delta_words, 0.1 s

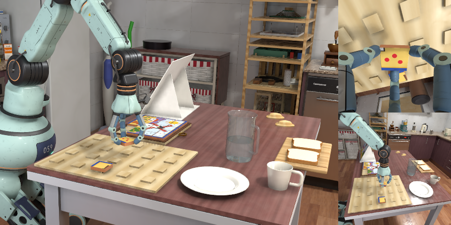R -123 444 1305, 0 100 0, 30 0 -95, 51, tips 0 -35 146, 29 18 146, -27 16 145. Base. Camera 527, 1 26 97, 100 -4 0

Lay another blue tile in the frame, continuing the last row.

R left 3 up 5 away 64 tipaway 1 cw 14 close 15t500506498i494492498m504498499 B500500500
